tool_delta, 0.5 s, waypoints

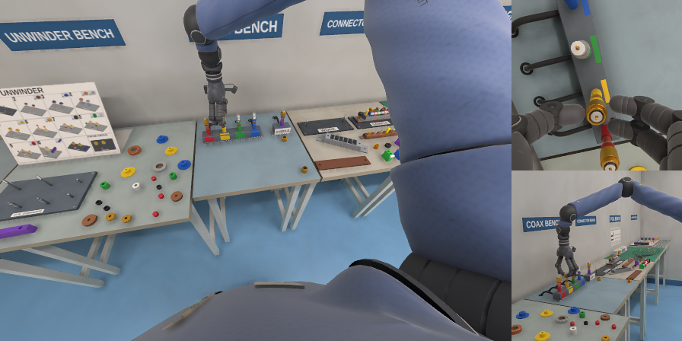R -157 456 687, 1 100 -1, -12 -1 -99, 27, tips 0 -26 159, 15 24 160, -15 24 160. Base. Camera 562, 0 77 64, 100 0 0

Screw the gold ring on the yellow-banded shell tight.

R498501500500500378500t500500500i500500500m500501500 B500500500
